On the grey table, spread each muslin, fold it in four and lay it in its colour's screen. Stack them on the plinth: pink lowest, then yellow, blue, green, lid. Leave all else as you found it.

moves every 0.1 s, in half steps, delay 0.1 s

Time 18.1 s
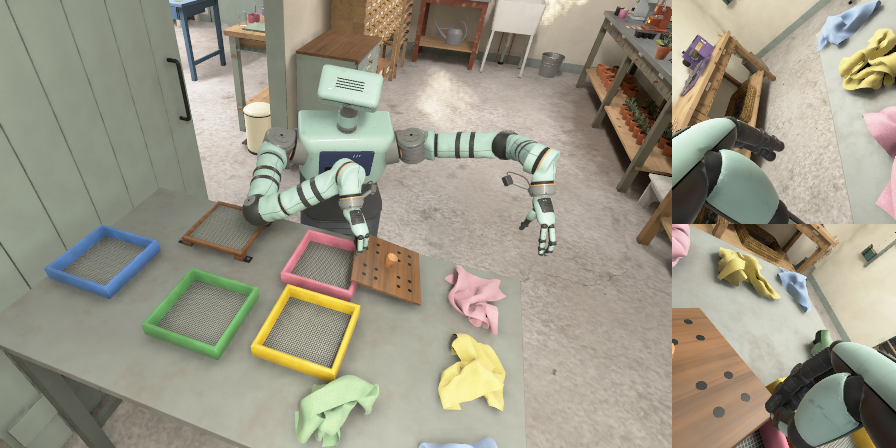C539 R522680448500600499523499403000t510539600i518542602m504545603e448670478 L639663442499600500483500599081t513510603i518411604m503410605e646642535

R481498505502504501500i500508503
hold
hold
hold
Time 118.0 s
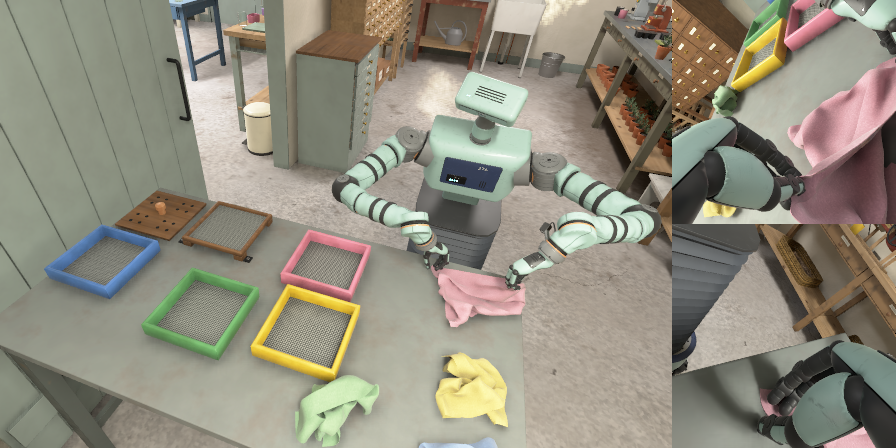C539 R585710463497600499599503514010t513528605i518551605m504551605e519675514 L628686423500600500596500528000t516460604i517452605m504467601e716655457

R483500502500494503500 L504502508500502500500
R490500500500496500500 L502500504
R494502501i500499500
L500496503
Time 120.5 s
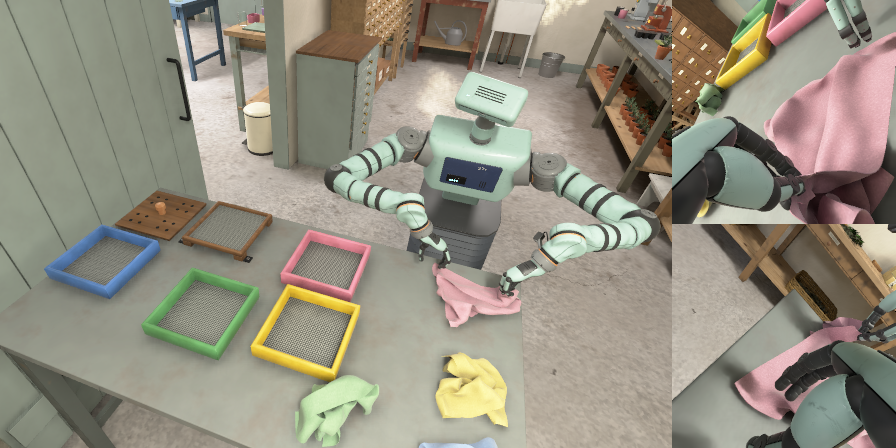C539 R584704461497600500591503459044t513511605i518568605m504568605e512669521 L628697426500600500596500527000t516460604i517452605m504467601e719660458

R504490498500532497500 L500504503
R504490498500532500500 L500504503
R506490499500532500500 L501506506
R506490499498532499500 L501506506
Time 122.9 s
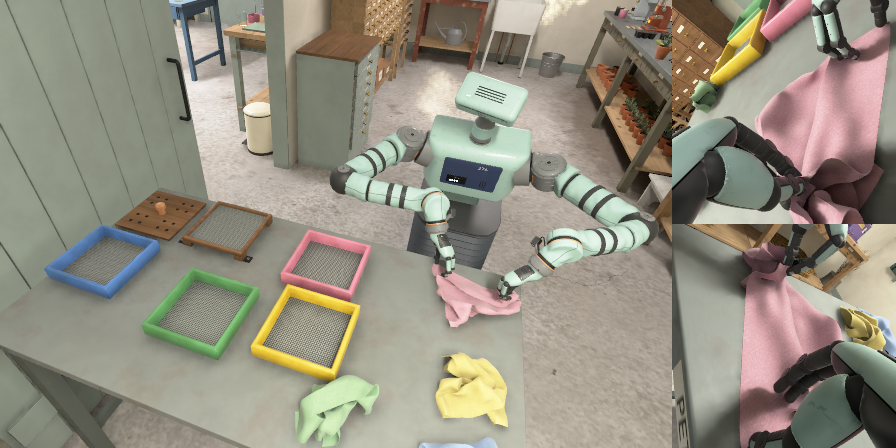C539 R592709460500600500531500405038t513514605i518565605m504565605e517667514 L628702427500600500596500527000t516460604i517452605m504467601e719662458

R499506502
R499504502
R500502503
Rm500499500
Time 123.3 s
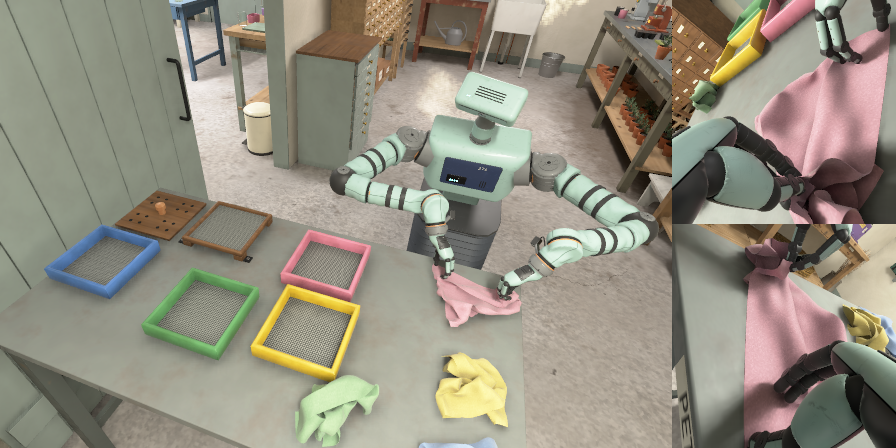C539 R592711460500600500531500405038t513514605i518565605m504565605e517668514 L628702427500600500596500527000t516460604i517452605m504467601e719662458

hold
hold
Rt500505500i500495500m500495500
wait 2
Rt500505499i500497500m500499500
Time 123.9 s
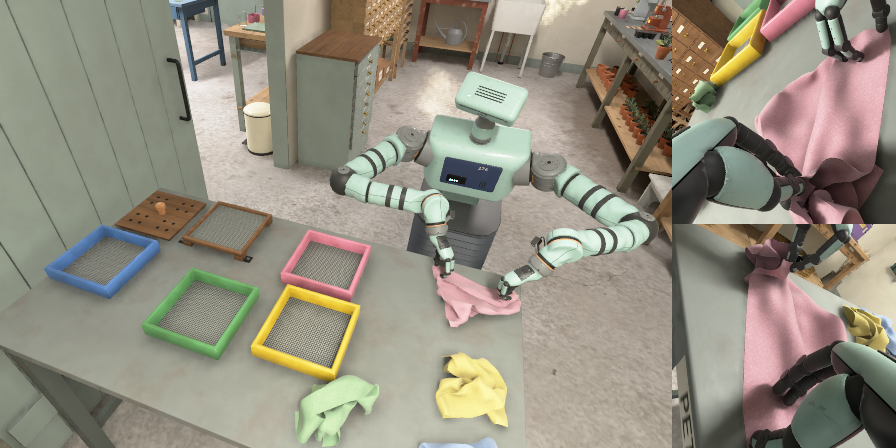C539 R592711460500600500531500405031t512517605i518561605m504560605e517668514 L628702427500600500596500527000t516460604i517452605m504467601e719662458

Rt502517496i499490498m500495499
Rt503528491i499483495m500491497
Rt503528490i499482494m500490497
Rt501515495i500489497
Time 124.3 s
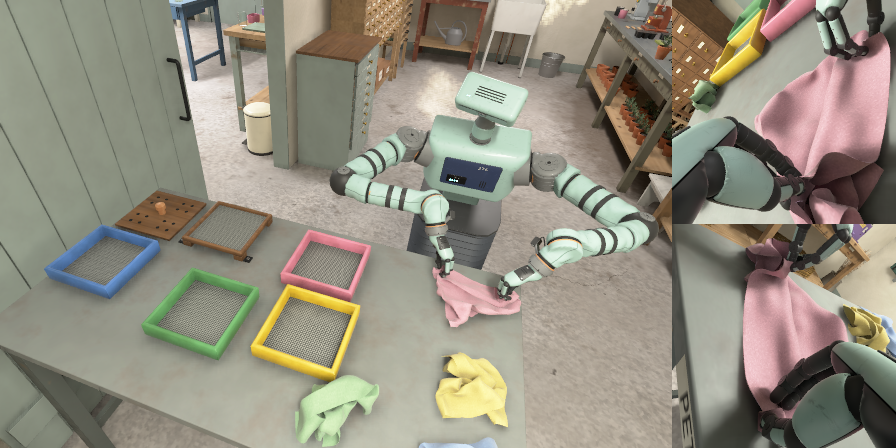C539 R592711460500600500531500405001t514537599i517549602m504553603e517668514 L628702427500600500596500527000t516460604i517452605m504467601e719662458

Rt500502500i500497500m500498501
Rt500498502i500498501
Rt499496503i500499501
Rt499495502m500500501
Rt499495502i500500501
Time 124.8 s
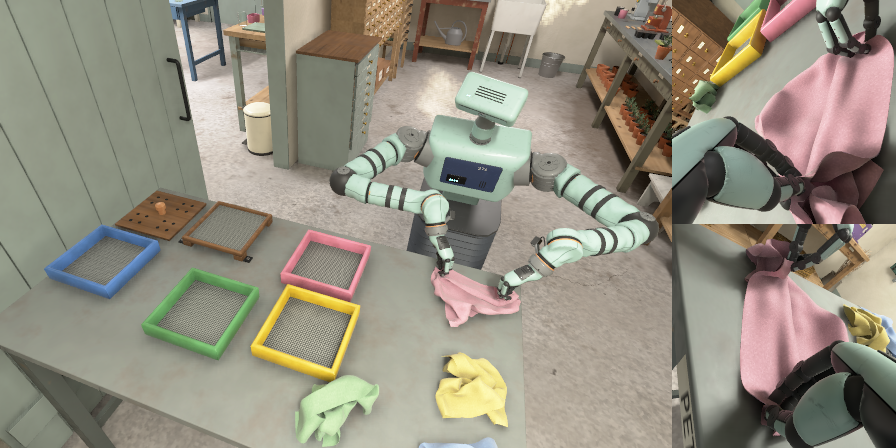C539 R592711460500600500531500405002t513534602i517548604m504551604e517668514 L628702427500600500596500527000t516460604i517452605m504467601e719662458

Rm500499501
Ri500501500
Rt500497501i500502501m500500501
Rt500496501i501503500m500502500
Rt500495501i501504501m500502501
Rt500495501
Rt500495501i500504501m500502501
Rt500496501
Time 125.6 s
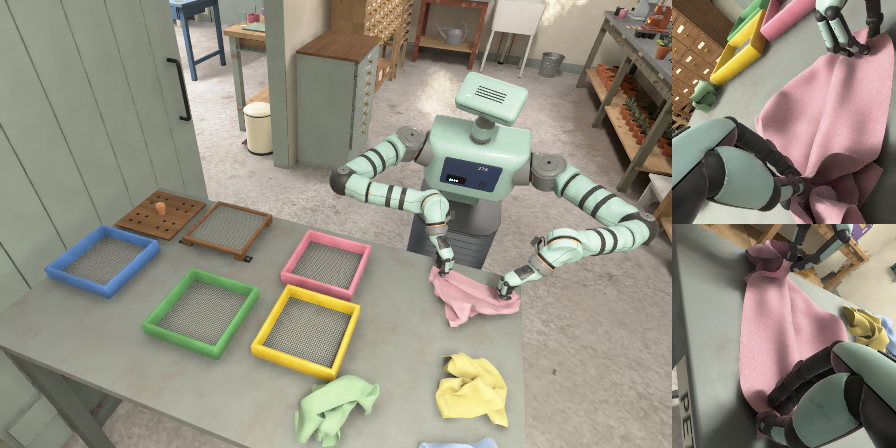C539 R592711460500600500531500405012t513527604i518552605m504552605e517668514 L628702427500600500596500527000t516460604i517452605m504467601e719662458

hold
Rt500497501i500503501
hold
Rt500504500i500496500m500495500
Rt500505500i500495500
Rt500506500i500494500
Rt500505500i500494500m500495500
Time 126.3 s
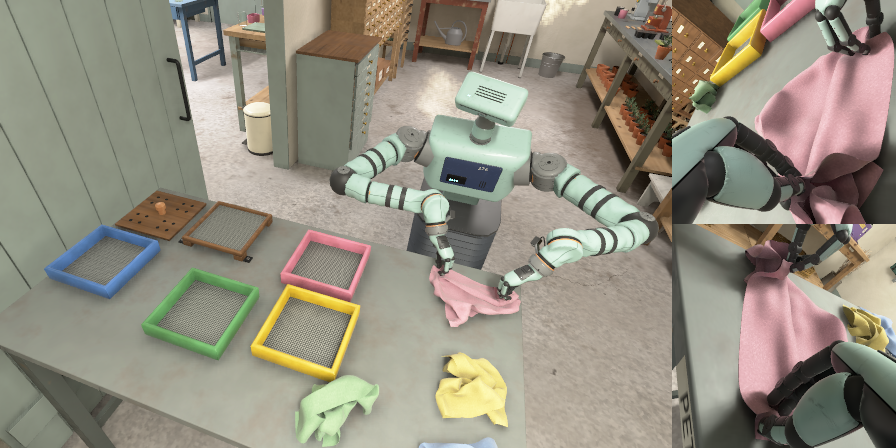C539 R592710460500600500531500405007t512529605i518549606m504548605e517668514 L628702427500600500596500527000t516460604i517452605m504467601e719662458

Rt500505500i500494500m500495500
Rt500506500i500494500m500495500
Rt500506500i500493499m500494500
Rt500507499i500494498m500494499
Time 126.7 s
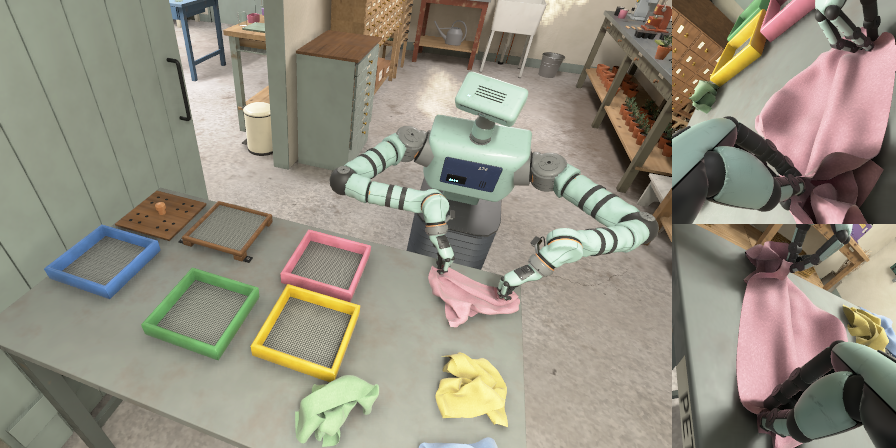C539 R592710460500600500531500405000t512533606i518544606m504544606e517668514 L628702427500600500596500527000t516460604i517452605m504467601e719662458

Rt500504499i500495499
Rt501511497i499493498m500497498
Rt502517494i498489496m500495497
Rt502522491i498486494m501494496
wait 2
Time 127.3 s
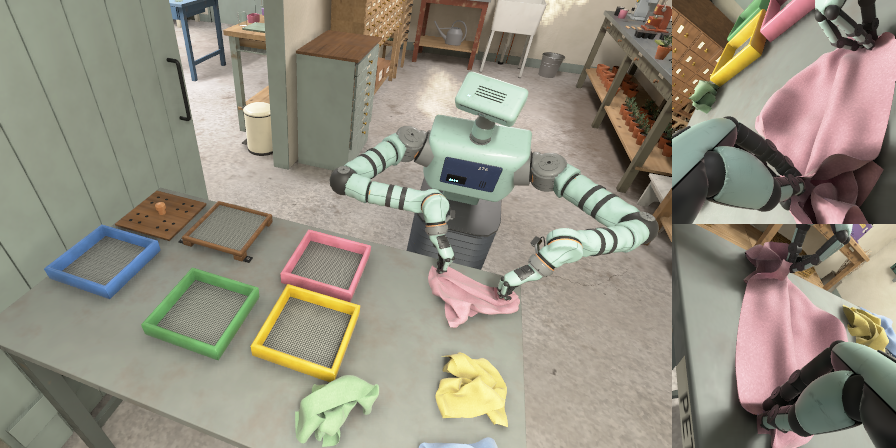C539 R592710460500600500531500405000t511534605i516542605m503543606e517668514 L628702427500600500596500527000t516460604i517452605m504467601e719662458

hold
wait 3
R497494500 L500496503
R496488499 L501494506500498500500
R494478501 L501490508500496500500
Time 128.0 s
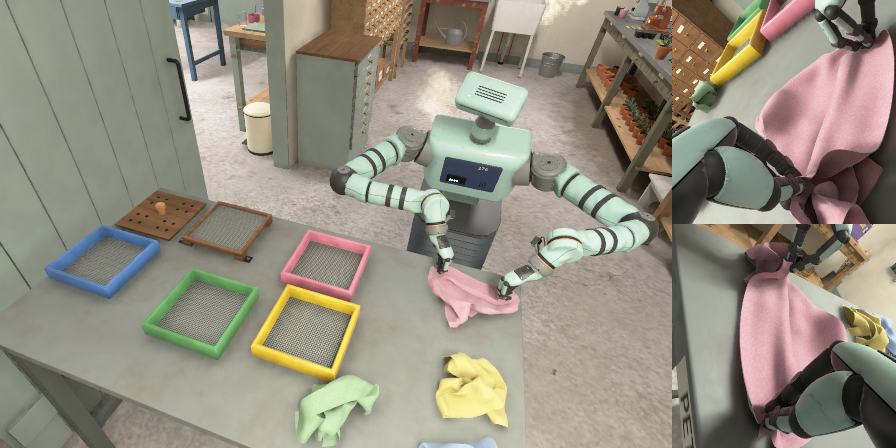C539 R592710460500600500531501405000t510534605i515541605m504543606e517667514 L628702427500600500596500527000t516460604i517452605m504467601e719662458

R494470501 L502488510499494502500
R494468501t504520492 L504488511499494502500
R494470501 L504490511500494500500
R493470499 L502490510
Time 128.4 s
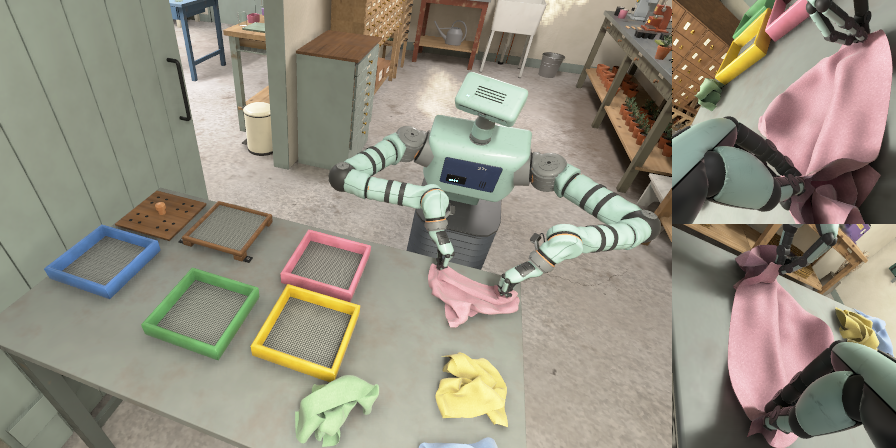C539 R591704460500600500531500405000t510534605i515541605m504543606e516663515 L629700429500600500595501532000t516460604i517452605m504467601e721661459

R492472501500502500500 L502490510500496500500
R494476501 L501490508500496500500
R497482500 L502492507500496500500
R499490502
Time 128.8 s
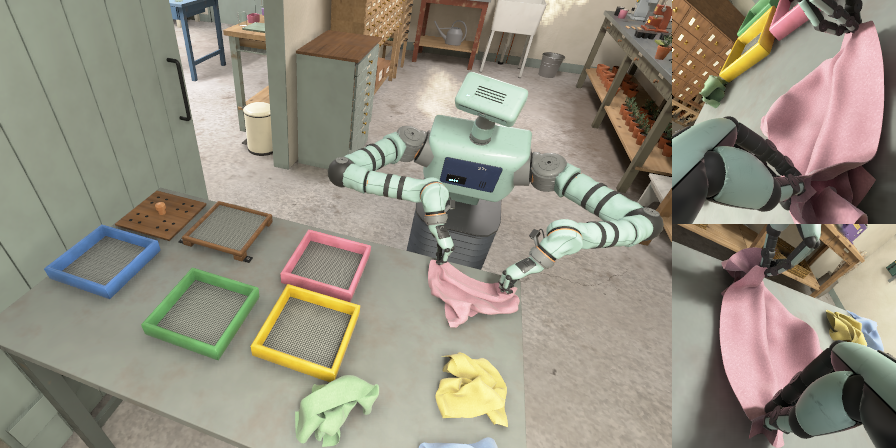C539 R589700459500600500530500405000t510534605i515541605m504543606e516660515 L629698430500600500594501534000t516460604i517452605m504467601e721660459

hold
hold
R493486499499498502500 L497486503498498499500
R484472497496498502500 L493474505497496500500
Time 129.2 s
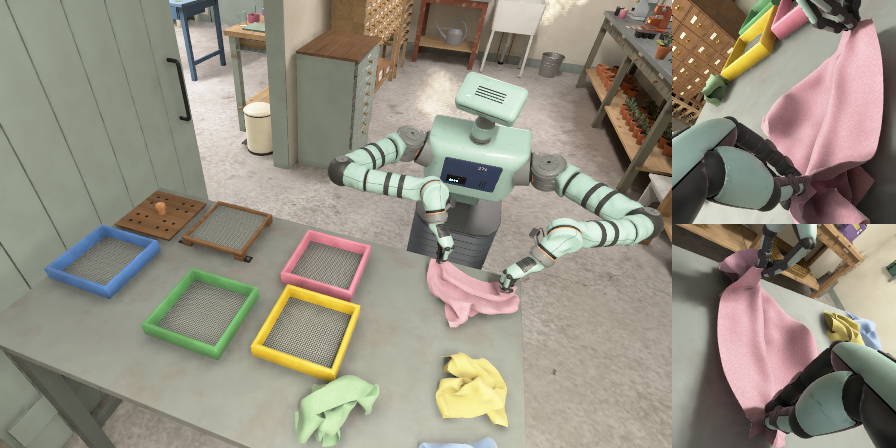C539 R589698459500600500530500405000t510534605i515541605m504543606e515659516 L629698431500600500594500535000t516460604i517452605m504467601e722659459

R475462495496498502500 L488462506496492502500
R471454494496498502500 L486454504496490502500
R468450492494498501500 L486450504496490502500
R469450490494496501500 L488450506496490502500
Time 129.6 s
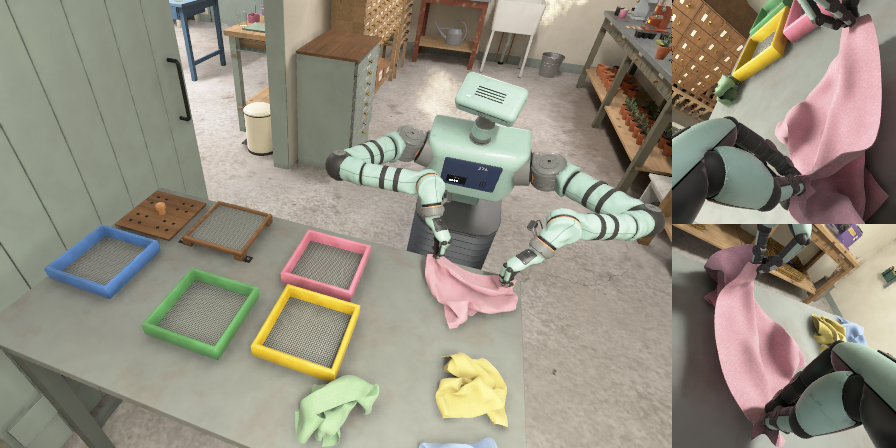C539 R584691458499600498532498405000t510534605i515541605m504543606e513655518 L627691431499600497592502540000t516460604i517452605m504467601e720656459

R469450490495496503500 L488450506495490503500
R469448490495498503500 L486450504495490503500
R471450492496498502500 L486450501494490501500
R470450489494498501500 L487452500494492501500
